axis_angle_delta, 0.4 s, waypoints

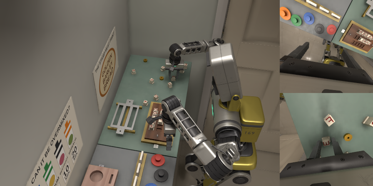R 308 -396 30, 0 0 -100, 100 5 0, 35. L 325 229 242, 0 0 -100, 7 -100 0, 110. Base. Camera 345 1084 1382, 8 -70 -71, -99 -10 -2

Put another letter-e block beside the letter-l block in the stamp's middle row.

right position: 0.0 0.1 -0.5; gripper: 0.0
left position: 0.0 0.0 0.0
base: 0.0 0.0 0.0
